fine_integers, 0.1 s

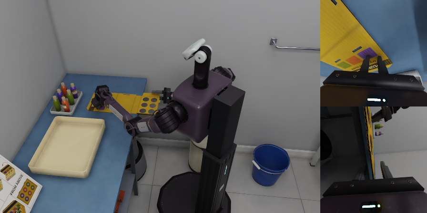R 561 -210 802, 84 55 0, 0 0 100, 40. L 739 140 818, 42 -5 -91, 12 99 0, 22. Base. Camera -544 962 2109, 50 -56 -66, -75 -66 -1
56138,-21006,80219,8773,16193,16241,3983,73941,13977,81779,1549,27017,-390,2200,0,0,0

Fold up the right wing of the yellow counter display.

56117,-21007,80119,8785,16208,16233,0,73877,14031,81193,1551,27081,-380,2199,0,6,0
